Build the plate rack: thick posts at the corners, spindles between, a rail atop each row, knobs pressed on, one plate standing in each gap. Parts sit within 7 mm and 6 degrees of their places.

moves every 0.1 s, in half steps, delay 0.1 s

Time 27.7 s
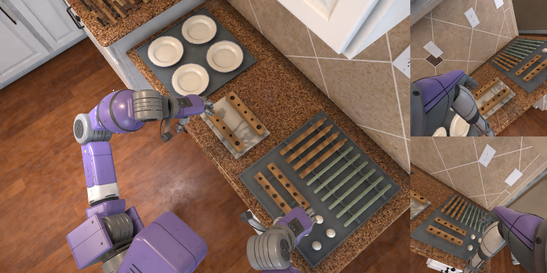C570 R548702260500600500586500552096t515488623i521606624m504606625r487607622e544678178 L484701335500600500414500448096t515512623i521394624m504394625r487393622e405699329

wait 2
R500502500 L500502500
Re500494497 Le493494498
Re502490496 Le489488496
Re502486496 L500500500e486484496
Re502486496 Le485484497
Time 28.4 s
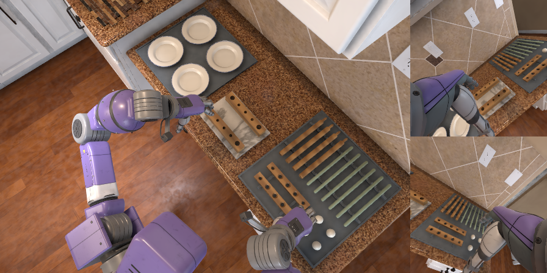C570 R548701261500600500586500552096t515488623i521606624m504606625r487607622e544677178 L484701335500600500414500448096t515512623i521394624m504394625r487393622e404698328

Re501484494 Le483480495
Re502484496 Le483478495
R500502500e502480493 Le482474494
Re502478493 L500502500e479472494
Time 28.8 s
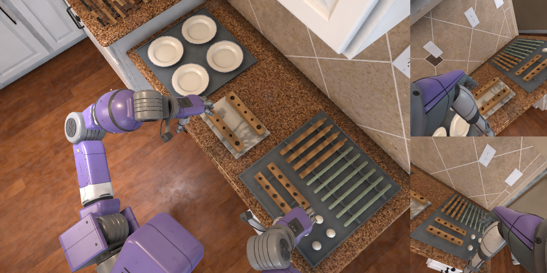C570 R548702260500600500586500552096t515488623i521606624m504606625r487607622e544674177 L484701335500600500414500448096t515512623i521394624m504394625r487393622e400694327

Re502480493 Le482472494
Re501478494 Le482472494
Re501480494 Le485472494
Re502480496 Le486474496
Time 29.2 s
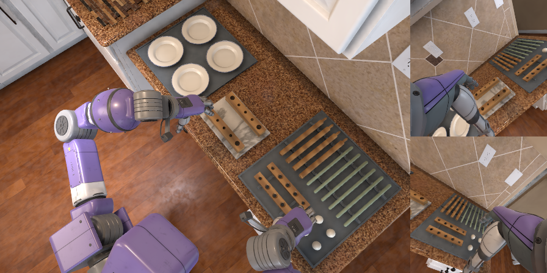C570 R548702260500600500586500552096t515488623i521606624m504606625r487607622e545669175 L484701335500600500414500448096t515512623i521394624m504394625r487393622e396688326

R500500500e500478497 Le485470494
Re499476496 Le485466494
Re499478496 L500500500e486468493
R500500500e499478496 Le488472495
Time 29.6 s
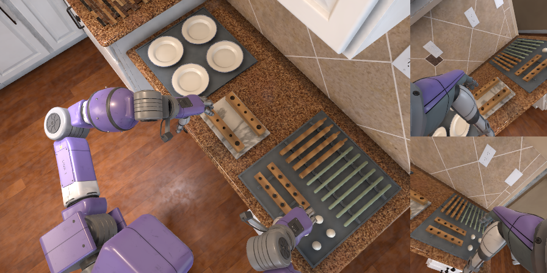C570 R548702261500600500586500552096t515488623i521606624m504606625r487607622e545664175 L484701335500600500414500448096t515512623i521394624m504394625r487393622e393681325

Re497478497 Le489472496
Re497480497 L500498500e489470496
R500500500e499484498 Le492478496
R500498500e499488498 L500498500e496486498
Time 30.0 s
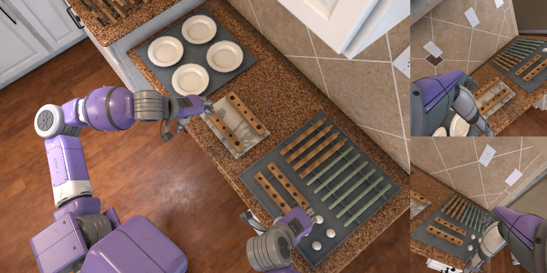C570 R548702261500600500586500552096t515488623i521606624m504606625r487607622e544660174 L484701335500600500414500448096t515512623i521394624m504394625r487393622e391675324

Le496492501
hold
hold
hold
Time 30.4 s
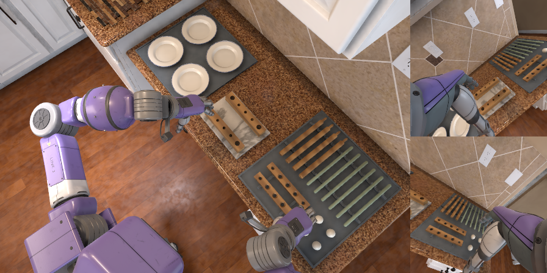C570 R548702261500600500586500552096t515488623i521606624m504606625r487607622e544658174 L484701335500600500414500448096t515512623i521394624m504394625r487393622e390673323

hold
B501500502
B504497511
B510493526
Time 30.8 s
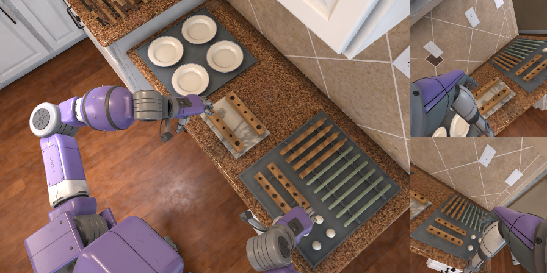C570 R547702261500600500585500552096t515488623i521606624m504606625r487607622e544658174 L483701335500600500415500448096t515512623i521394624m504394625r487393622e390673323

B516489543
B522486557
B525485565
B527484571
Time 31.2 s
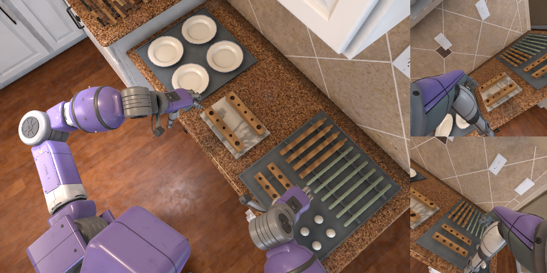C570 R547702276500600500578500563096t515488623i521606624m504606625r487607622e554658187 L473701341500600500422500437096t515512623i521394624m504394625r487393622e384673318

B527484569
B525485565
B521487556
B516490543
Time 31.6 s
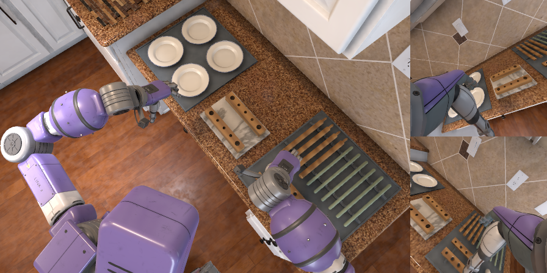C570 R543702299500600500564500577096t515488623i521606624m504606625r487607622e567658213 L458701348500600500436500423096t515512623i521394624m504394625r487393622e374673307

R497498499 B510493527
B504497512
B502496511
B505491523
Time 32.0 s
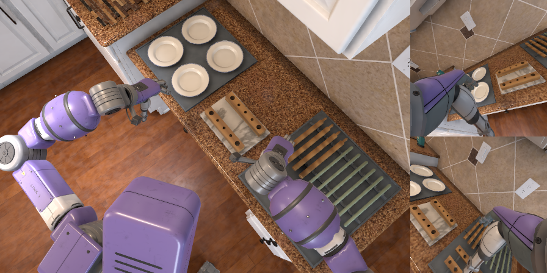C570 R540702306500600500558500582096t515488623i521606624m504606625r487607622e571658225 L452701349500600500442500418096t515512623i521394624m504394625r487393622e370673301

B510485541
B514480555
B516476565
B518474572
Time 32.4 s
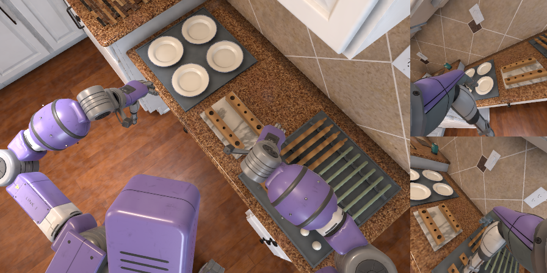C570 R534702316500600500547500588096t515488623i521606624m504606625r487607622e575658237 L441701348500600500453500412096t515512623i521394624m504394625r487393622e367673292

B517474570
B517475567
B514479558
B511483547
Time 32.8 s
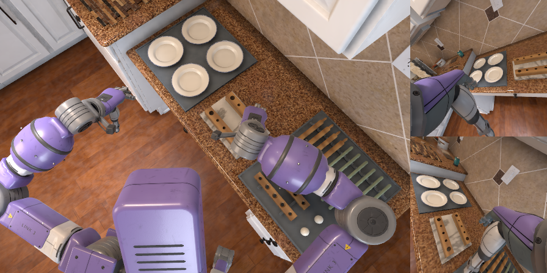C570 R523702330500600500528500596096t515488623i521606624m504606625r487607622e579658261 L426701342500600500472500404096t515512623i521394624m504394625r487393622e364673272

B507488532
B504495515
hold
hold
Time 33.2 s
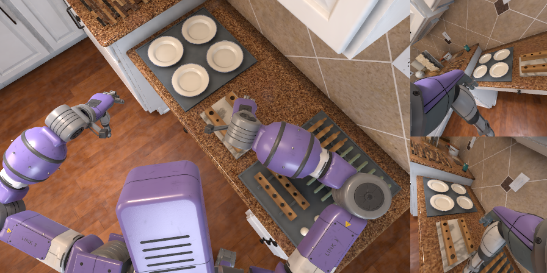C570 R518702335500600500520500598096t515488623i521606624m504606625r487607622e579658273 L420701339500600500480500402096t515512623i521394624m504394625r487393622e364673262

hold
hold
hold
hold
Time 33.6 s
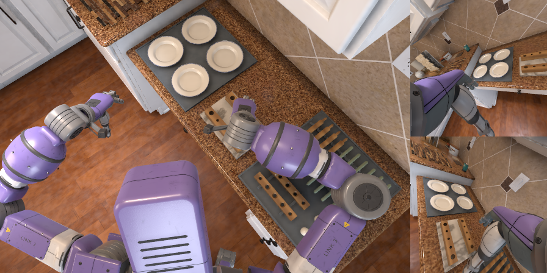C570 R517702335500600500521500598096t515488623i521606624m504606625r487607622e578658273 L419701339500600500479500402096t515512623i521394624m504394625r487393622e364673263

hold
E495500
E474501
E442503
E408505
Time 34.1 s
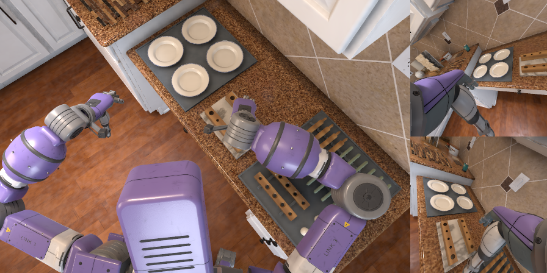C570 R517702335500600500521500598096t515488623i521606624m504606625r487607622e578658273 L419701339500600500479500402096t515512623i521394624m504394625r487393622e364673263

E385506
E377506
E387506
E415504
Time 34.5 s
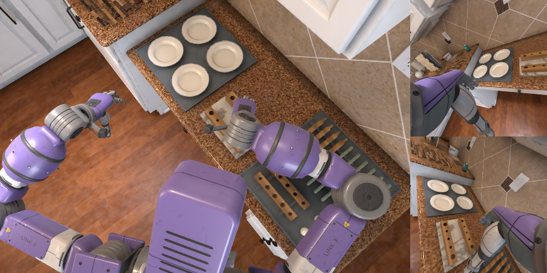C570 R517702335500600500521500598096t515488623i521606624m504606625r487607622e578658273 L419701339500600500479500402096t515512623i521394624m504394625r487393622e364673263

hold
hold
hold
hold
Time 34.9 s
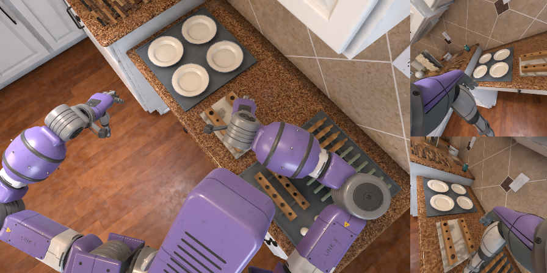C570 R517702335500600500521500598096t515488623i521606624m504606625r487607622e578658273 L419701339500600500479500402096t515512623i521394624m504394625r487393622e364673263

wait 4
Ri501500500r500495501
Rm501500500r500472499
Ri502500500m502500500r501440477
Rr502441452
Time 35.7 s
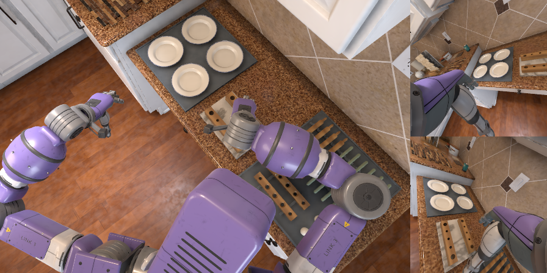C570 R517702335500600500521500598096t515488623i522605624m504606625r487597623e578658273 L419701339500600500479500402096t515512623i521394624m504394625r487393622e364673263

Rr505467451
Rr502492468
Rr500501489
Rr500500495
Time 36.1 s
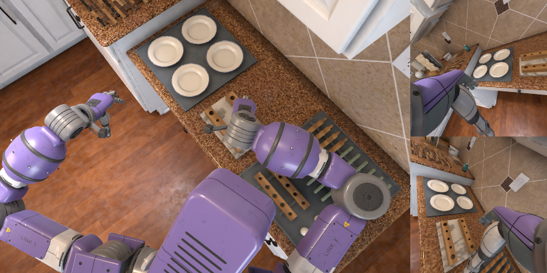C570 R517702335500600500521500598096t515488623i523606624m506606625r490540571e578658273 L419701339500600500479500402096t515512623i521394624m504394625r487393622e364673263

Lt502499500i500499499
Lt527482502i501494497m500494499r500498500
Lt554452492i503477488m500480496r499489496
Lt557424473i504470481m500466488r497476488
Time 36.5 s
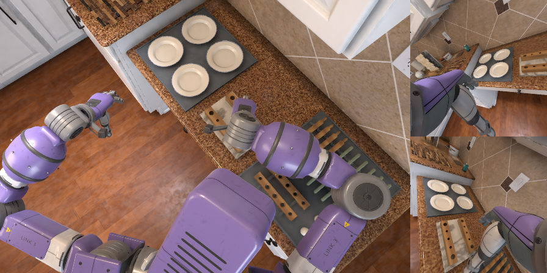C570 R517702335500600500521500598096t515488623i523606624m506606625r490540567e578658273 L419701339500600500479500402096t522508624i521393623m504393625r487393622e364673263

Lt525411455i504473480m500466484r496472483
Lt490428459m500478486
Lm501490491r498488490
Lt490488492i501502501m501496495r499494494
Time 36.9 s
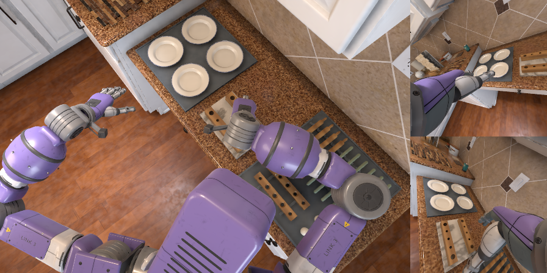C570 R517702335500600500521500598096t515488623i523606624m506606625r490540567e578658273 L419701339500600500480500402041t575414584i526361602m504354610r484364606e364673263

Lt498503505i499535518m500515511r499501501
Lt497514514i496581508m500569519r502537519
Lt487523521i494591468m501604487r505588507
Lt475529520i496560445m501586449r507597463
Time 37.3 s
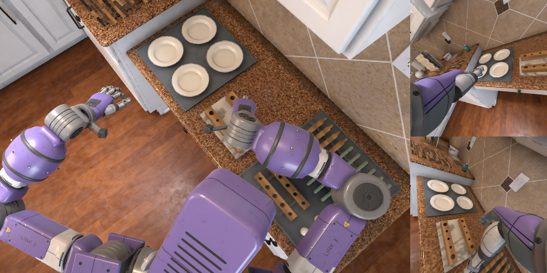C570 R517702335500600500521500598096t515488623i523606624m506606625r490540567e578658273 L419701339500600500479500402003t562405582i525399619m504374622r483368609e364673263

Lt478521513m501540441r506563441
Lr502519455
Lt495504501i500499496
Lt498503500m500500496r500499494
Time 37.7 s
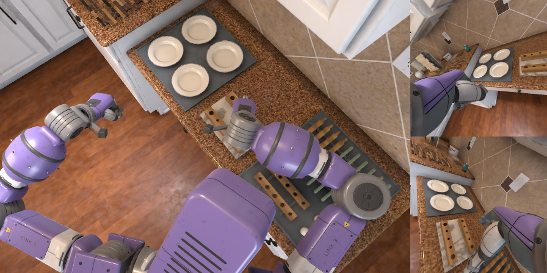C570 R517702335500600500521500598096t515488623i523606624m506606625r490540567e578658273 L419701339500600500479500402000t537432603i521459565m505460568r490464566e364673263

Lr500498495
R496506498498500504500 Lt499501499
R490514490495502513500
R483524483488504525500
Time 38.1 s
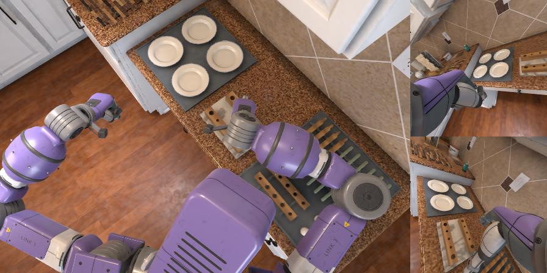C570 R517702335499600499521501598096t515488623i523606624m506606625r490540567e579658273 L419701339500600500479500402000t535435602i521458564m505460564r490462559e364673263

R474532474481506535500
R464536467476510546500
R458536458471514557500
R455530451466520566500
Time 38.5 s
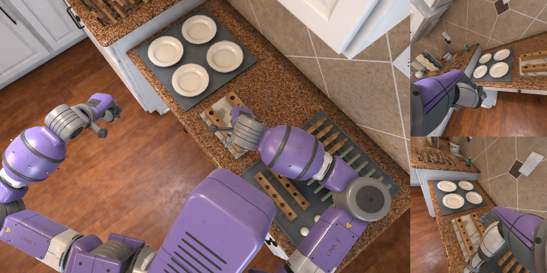C570 R511708329475596488523518596096t515488623i523606624m506606625r490540567e582665272 L419701339500600500479500402000t535434602i521458564m505460564r490462559e364673263

R456518448460526572500
R456506448452532581500
R464490452445538585500
R477476460439544587500
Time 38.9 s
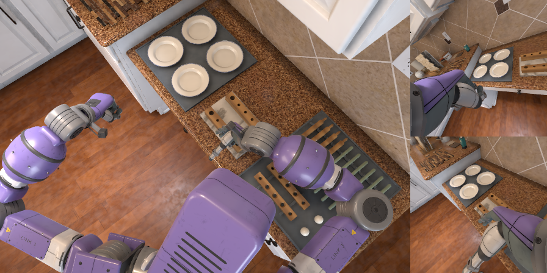C570 R499711318427563474520556580096t515488623i523606624m506606625r490540567e590679266 L419701339500600500479500402000t535434602i521458564m505460564r490462559e364673263

R494464470431550590500
R516456484425556592500
R539456500420560591500
R561462513415560587500e532544409
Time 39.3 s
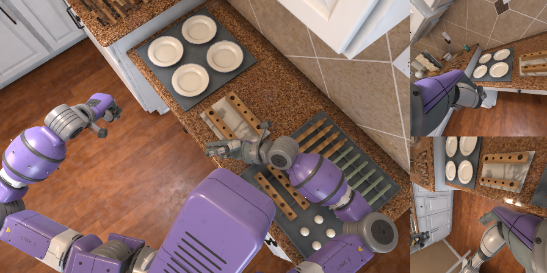C570 R496701312400495493492591540096t515488623i523606624m506606625r490540567e598692252 L419701339500600500479500402000t535434602i521458564m505460564r490462559e364673263

R582474523410562588500e528536404
R600492527411562582500e524520405
R610512528412562577500e520504407
R615530521413562574500e517492412
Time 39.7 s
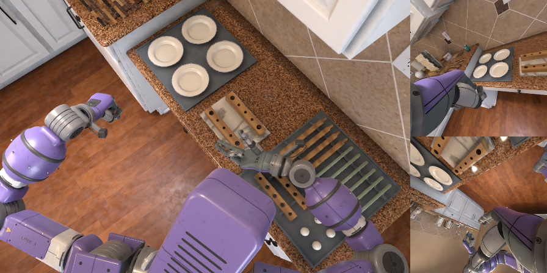C570 R514694319430453554442581496096t515488623i523606624m506606625r490540567e604699232 L419701339500600500479500402000t535434602i521458564m505460564r490462559e364673263

R615548514416562572500
R613562504420560566500
R605572492424556559500
R594578480428556553500
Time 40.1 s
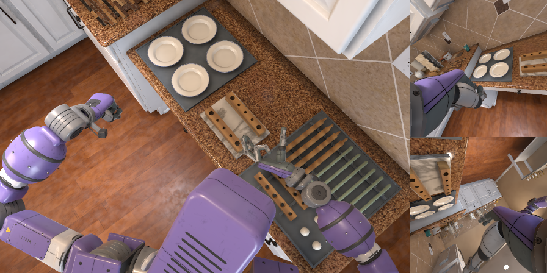C570 R540704323485480597407535493096t515488623i523606624m506606625r490540567e607695215 L419701339500600500479500402000t535434602i521458564m505460564r490462559e364673263

R580578471433554547500
R566576461438550541500
R555568456447544535500
R545560456454540528500
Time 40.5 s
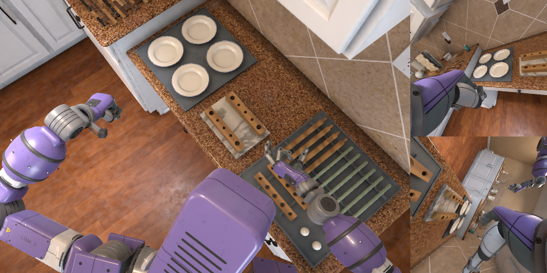C570 R559723317522531592403503522096t515488623i523606624m506606625r490540567e608686207 L419701339500600500479500402000t535434602i521458564m505460564r490462559e364673263

R534552459460534523500
R526544460465530517500
R519532467475522513500
R513524476481516508500e500480500 Le499500498
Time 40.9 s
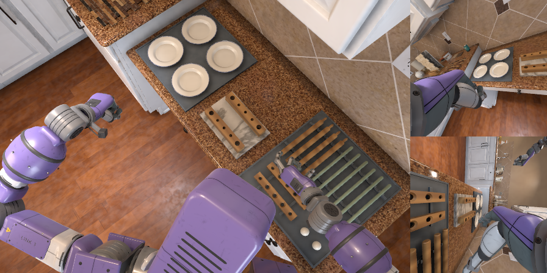C570 R568735308535561571412497547096t515488623i523606624m506606625r490540567e609679204 L419701339500600500479500402000t535434602i521458564m505460564r490462559e364673263

R505514487489508505500
R501506494
hold
hold
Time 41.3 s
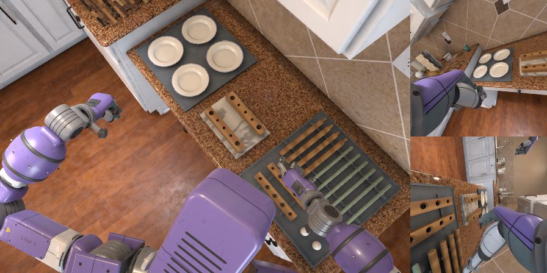C570 R569739304537569562416498554096t515488623i523606624m506606625r490540567e609676204 L419701339500600500479500402000t535434602i521458564m505460564r490462559e364673263

hold
hold
L502500503500502500500
L506500508498506501500
L513502515498512504500
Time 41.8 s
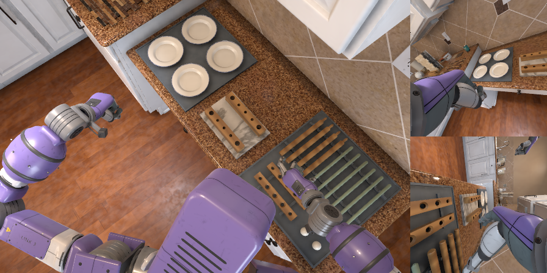C570 R570739304537569562416498554096t515488623i523606624m506606625r490540567e609676204 L420701340500600500478500402000t535434602i521458564m505460564r490462559e364673263

Re502500499 L522502524498518504500e514502534
L532506531498524504500
L540512536497528502500
L549516539494532499500
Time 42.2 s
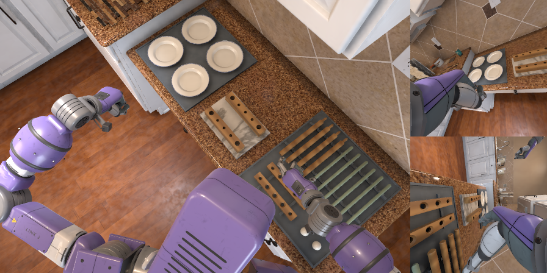C570 R569739304537569562416498554096t515488623i523606624m506606625r490540567e609676204 L425702345497600498464497407000t535434602i521458564m505460564r490462559e367673269

Re501500502 L555528540494534495500e538548561
L558536537493534490500e543572561
L557552533491534484500e544580552
L554556528492530481500e542572539
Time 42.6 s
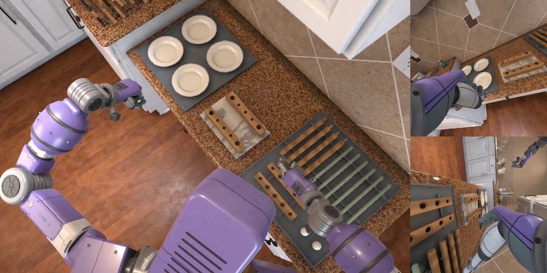C570 R570739304537569562416498554096t515488623i523606624m506606625r490540567e609676204 L437708353501600493442495419000t535434602i521458564m505460564r490462559e375680281

L547556521493526480500e536566526
L539556517494522477500e534568517
L528554512495516479500e529562509
L522548507496512483500e525554504
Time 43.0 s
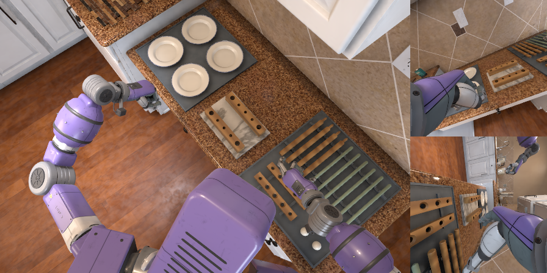C570 R570739304537569562416498553096t515488623i523606624m506606625r490540567e609676204 L446719357514598486428501430000t535434602i521458564m505460564r490462559e383694288

L514536502496508488500e517538500
L507520500497504492500e509522499
L503510500
hold
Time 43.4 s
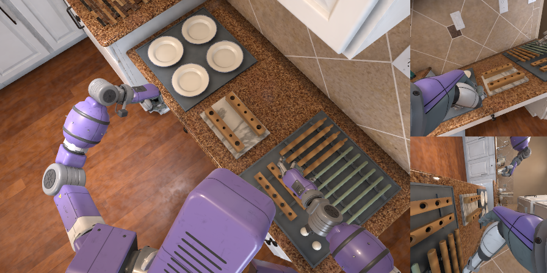C570 R570739304537569562416498553096t515488623i523606624m506606625r490540567e609676204 L449726357521596483425505434000t535434602i521458564m505460564r490462559e387703289

hold
hold
R508504519495504503500t500505501i500492501m500495500 L515516507501496494500
R518510539487508509500t500510501i500486501m500489500 L530534515502492486500
R525518560480512517500t500511501i501486501m500488500 L548556527503486476500
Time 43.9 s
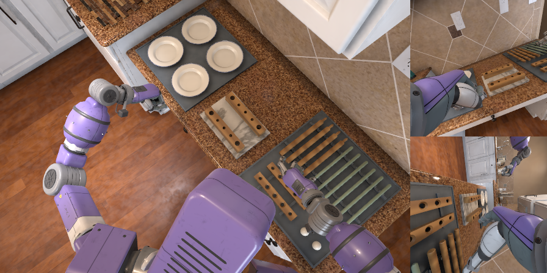C570 R570739305538570561416498555096t515489623i523603625m506605625r490540567e609679204 L450727358523596484426506433000t535434602i521458564m505460564r490462559e387704289

R531520579473514521500t500513500i501489500m500488500 L561570535504482468500
R528522588470512524500t500512500i500489500m500488500 L569580539505482465500
R528522588472512522500t500513500i500489500m500488500 L568576538506482467500
R531524589472514522500t500513500i500489500m500488500 L558566530503484473500
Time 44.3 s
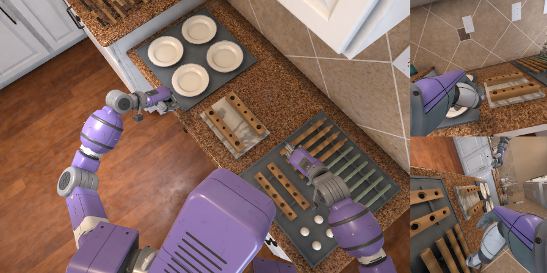C570 R576744320532584544422497563068t515504624i524586626m506590625r490540567e605703216 L463740364543590489436522426000t535434602i521458564m505460564r490462559e394715288

R534524586472516522500t500512500i500488500m500488500 L539546521503488480500
R535526581472516522500t500510500i500489500m500488500 L520524511502492489500
R534534576472516522500t500509500i500494500m500495500 L507510503
R534548562472516522500t500502500i500497500m501495500
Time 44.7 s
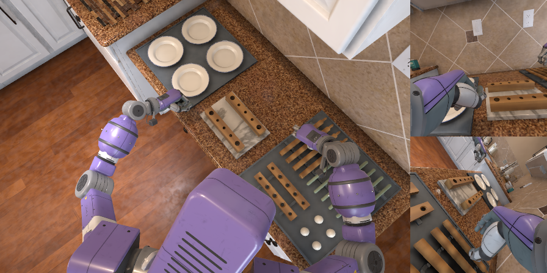C570 R582750337519596521429498571039t515519624i524571626m506574625r490540567e596713239 L473751369557582495447532421000t535434602i521458564m505460564r490462559e402724286

R533562547473516521500t500503500m501496500
R529560531477514516500t500503499i500497499m500497499r500500499
R522548517484510512500t501517496i499491498m499492497r500500497
R513528505491506504500t500502500i500499500m500499500r500500499
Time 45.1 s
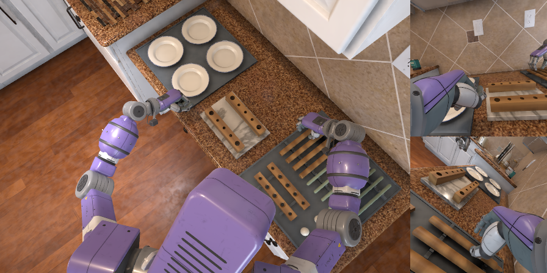C570 R587761347504600501436502577030t515524624i524568625m507569625r490540566e585711259 L473751370557582495448532421000t535434602i521458564m505460564r490462559e402724286

R508512501497504500500t501510498i499496499m500494499r500500499
R504502499t499493502i500505501m500503502r500500502
Rm500503501
Rr500500501
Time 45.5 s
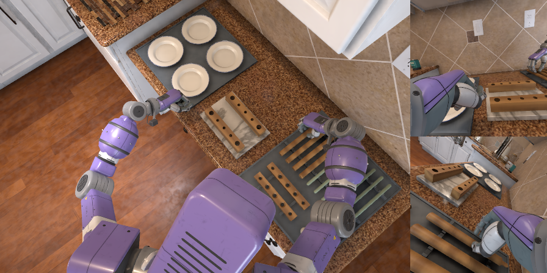C570 R589764348502600497438504579016t516533623i523564624m506564624r490540565e583710263 L473751369557582495448532421000t535434602i521458564m505460564r490462559e402724286

hold
hold
R502506499
R502514499
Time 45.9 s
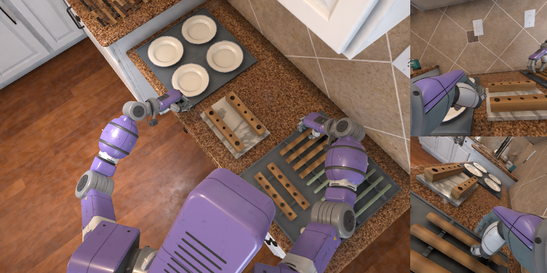C570 R589764348503600497438504579027t515526624i523568625m506568625r490540566e583710263 L473751369557582495448532421000t535434602i521458564m505460564r490462559e402724286

R500522500
R499528498
R499526498
R500518500
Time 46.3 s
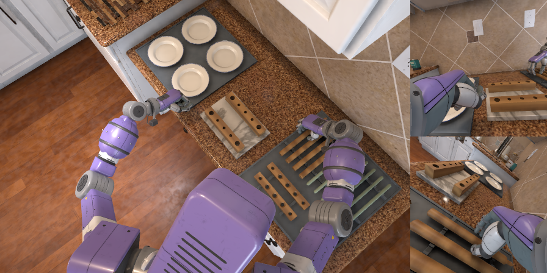C570 R589769348502600497439504579027t515526624i523568625m506568625r490540566e582711264 L473751369557582495448532421000t535434602i521458564m505460564r490462559e402724286

hold
hold
hold
Rt500505500i500495500m500495500
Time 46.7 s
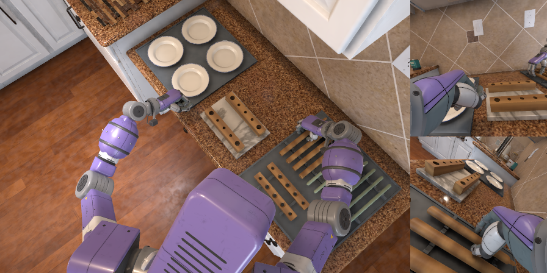C570 R589770348503600497439504579027t515526624i523568625m506568625r490540566e581711264 L473751369557582495448532421000t535434602i521458564m505460564r490462559e402724286

hold
Rt500505500i500495500m500495500
Rt500504500i500495500m500495500
Rt501500500i500495500m500495500
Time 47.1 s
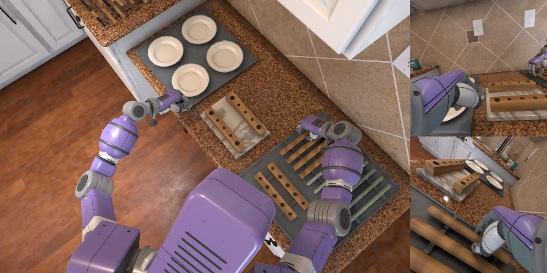C570 R589770348503600497439504579018t515530625i523563626m506563626r490540566e581711264 L473751369557582495448532421000t535434602i521458564m505460564r490462559e402724286

Rt500502499i500499499m500499499
Rt501507498i500498499m500499499r500500499
Rt501512497i500497499m500497498r500500497
Rt501513497i499495499m500495498
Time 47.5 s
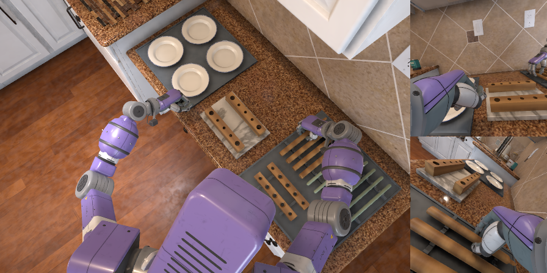C570 R589770348503600497439504579016t515531624i524562625m506562625r490540566e581711264 L473751369557582495448532421000t535434602i521458564m505460564r490462559e402724286

R500500500t501511497i499494498r500500497
R500494500t501511497i499493498m499494498r500500497
R500482500
R497466500502500499500r500500497
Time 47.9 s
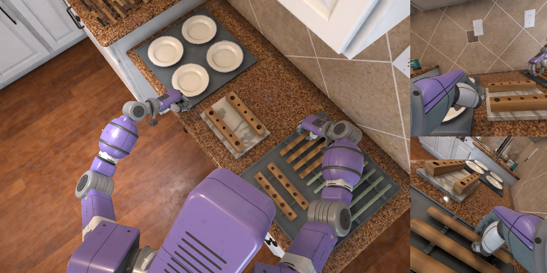C570 R589770348503600497438504579015t515532624i524562626m506562625r490540561e581711264 L473751369557582495448532421000t535434602i521458564m505460564r490462559e402724286

R493452497505500497500
R482444495510500490500r500501497
R467442491519498482500
R453444489524496476500e538506439
